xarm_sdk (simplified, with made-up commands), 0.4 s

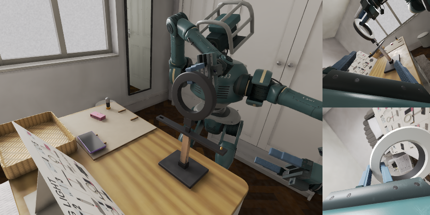R 507 40 1172, 98 -20 0, 6 26 -96, 26. L 483 300 965, 9 -98 16, -59 -18 -79, 110. Base. Camera 1015 248 1334, -76 -46 -45, -54 84 4
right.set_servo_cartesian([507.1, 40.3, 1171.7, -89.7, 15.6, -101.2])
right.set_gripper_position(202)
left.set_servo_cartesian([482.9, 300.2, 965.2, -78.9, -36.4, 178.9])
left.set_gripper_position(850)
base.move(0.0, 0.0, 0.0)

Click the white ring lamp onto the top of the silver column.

right.set_servo_cartesian([506.9, 39.6, 1167.2, -89.7, 15.8, -101.2])
right.set_gripper_position(104)
left.set_servo_cartesian([482.8, 300.3, 965.3, -78.9, -36.4, 178.9])
base.move(0.2, -0.1, 0.0)
